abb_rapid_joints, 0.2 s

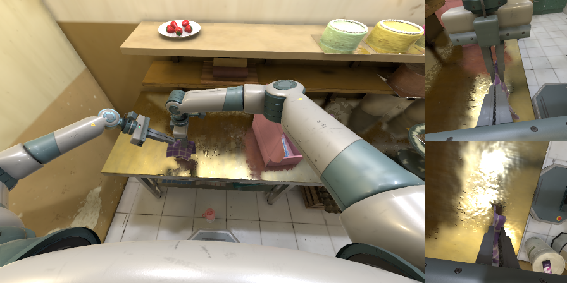R joints 78 -4 -100 78 80 -76 -8, 551 160 134, 0 4 -100, -100 -5 0, 10. L joints 39 59 -57 101 -68 52 -67, 550 222 162, 9 -79 -61, -99 -12 0, 2. Torso joints 866. Base. Head 3 54. Camera 128 7 761, 58 3 -81, 5 -100 0
T_ROB_R: MoveAbsJ [77.9,-4.1,-100.2,78.4,80.0,-76.3,-8.2], vmax, fine, tool0;
T_ROB_R: g_MoveTo 10.2;
T_ROB_L: MoveAbsJ [39.1,59.3,-57.2,101.0,-68.4,51.6,-67.3], vmax, fine, tool0;
T_ROB_L: g_MoveTo 1.9;
Set_torso [866.1];
Set_base [0.0,0.0,0.0];
Set_head [2.9,54.3];

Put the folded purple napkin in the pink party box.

T_ROB_R: MoveAbsJ [75.2,-4.9,-101.5,74.5,78.2,-74.1,-10.5], vmax, fine, tool0;
T_ROB_R: g_MoveTo 5.8;
T_ROB_L: MoveAbsJ [38.1,57.1,-58.7,96.7,-68.0,50.6,-71.3], vmax, fine, tool0;
T_ROB_L: g_MoveTo 0.0;
Set_torso [867.0];
Set_base [0.0,-0.1,0.0];
